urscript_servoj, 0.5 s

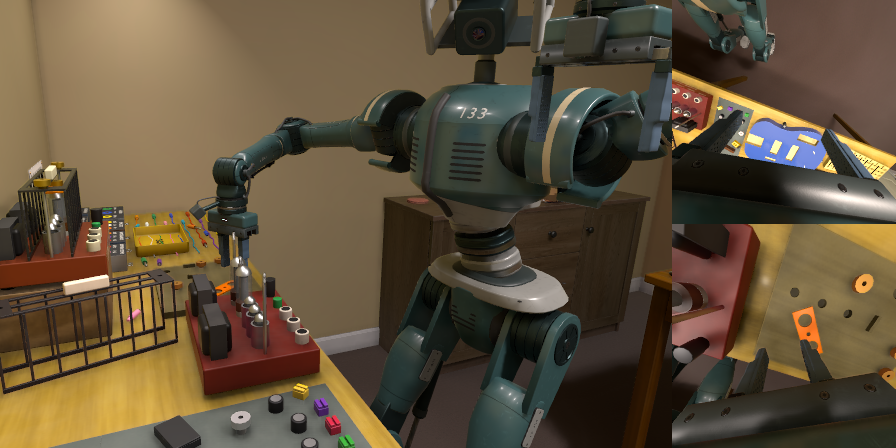R joints 68 76 -83 112 -100 79 13, 384 -361 76, -1 1 -100, 40 -91 -1, 45. L joints 23 126 11 122 -42 99 -148, 252 332 408, 0 0 -100, 0 100 0, 110. Torso joints 415. Base. Camera 767 612 437, -54 -80 -25, -83 56 2
servoj([1.1938, 1.3244, -1.4446, 1.9625, -1.7374, 1.3833, 0.2314]) # right
rq_move(151) # right
servoj([0.3992, 2.2011, 0.1955, 2.1288, -0.7249, 1.7278, -2.5795]) # left
rq_move(0) # left
set_torso([0.415])
set_base([0.000, 0.000, 0.0000])

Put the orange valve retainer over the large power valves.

servoj([1.1077, 1.3254, -1.4779, 1.8005, -1.7609, 1.2501, 0.0055]) # right
set_base([0.000, 0.000, -0.0004])
